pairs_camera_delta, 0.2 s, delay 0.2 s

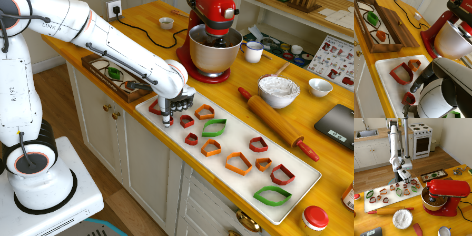R -29 -3 1061, -6 74 67, 22 -64 73, 19, tips 21 38 177, 21 95 178, 9 61 104, -14 57 93, -30 56 83. Base. Camera 1649, 6 -74 -67

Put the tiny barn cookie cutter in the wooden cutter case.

position x=+0 y=+1 z=+0 rotation rx=+0.0 ry=+0.1 rz=-0.1 grip=-9 thumb thumb_x=+0 thumb_y=+7 thumb_z=+0 index index_x=+0 index_y=-6 index_z=+0 middle middle_x=+0 middle_y=+0 middle_z=+1 ring ring_x=+0 ring_y=+0 ring_z=+0 little little_x=+0 little_y=+0 little_z=+2 | base forward=+0 left=+0 turn_left=+0.0
